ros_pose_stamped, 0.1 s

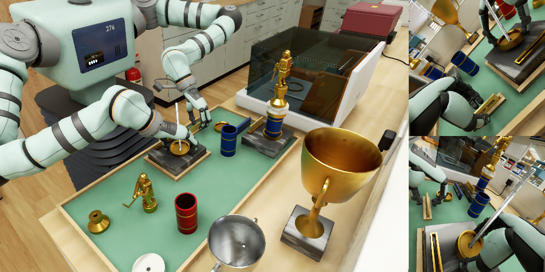R 468 -94 919, -14 26 -95, 85 53 2, 48, tips 12 10 104, 17 70 105, 4 69 105. L 427 50 896, 0 0 -100, -99 10 0, 19, tips 13 -23 104, 18 -55 105, 4 -55 105. Camera 819 -492 1351, -45 66 -60, 83 56 -1
right_pose: {position: {x: 0.4682, y: -0.0943, z: 0.9185}, orientation: {x: -0.478, y: -0.865, z: -0.081, w: 0.126}}
right_gripper: {position: 0.0476}
right_thumb: {thumb_x: 0.0122, thumb_y: 0.0095, thumb_z: 0.1044}
right_index: {index_x: 0.0174, index_y: 0.0703, index_z: 0.1055}
right_middle: {middle_x: 0.0035, middle_y: 0.0692, middle_z: 0.1054}
left_pose: {position: {x: 0.4266, y: 0.0497, z: 0.8960}, orientation: {x: -0.670, y: 0.742, z: -0.001, w: 0.001}}
left_gripper: {position: 0.0188}
left_thumb: {thumb_x: 0.0128, thumb_y: -0.0235, thumb_z: 0.1043}
left_index: {index_x: 0.0175, index_y: -0.0550, index_z: 0.1049}
left_middle: {middle_x: 0.0035, middle_y: -0.0548, middle_z: 0.1054}

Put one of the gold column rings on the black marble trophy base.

right_pose: {position: {x: 0.4685, y: -0.0940, z: 0.9158}, orientation: {x: -0.479, y: -0.865, z: -0.081, w: 0.125}}
right_gripper: {position: 0.0324}
right_thumb: {thumb_x: 0.0132, thumb_y: 0.0229, thumb_z: 0.1034}
right_index: {index_x: 0.0174, index_y: 0.0608, index_z: 0.1045}
right_middle: {middle_x: 0.0035, middle_y: 0.0660, middle_z: 0.1052}
left_pose: {position: {x: 0.4268, y: 0.0497, z: 0.8959}, orientation: {x: -0.670, y: 0.742, z: -0.001, w: 0.001}}
left_gripper: {position: 0.0192}
left_thumb: {thumb_x: 0.0128, thumb_y: -0.0225, thumb_z: 0.1046}
left_index: {index_x: 0.0181, index_y: -0.0559, index_z: 0.1053}
left_middle: {middle_x: 0.0036, middle_y: -0.0555, middle_z: 0.1053}
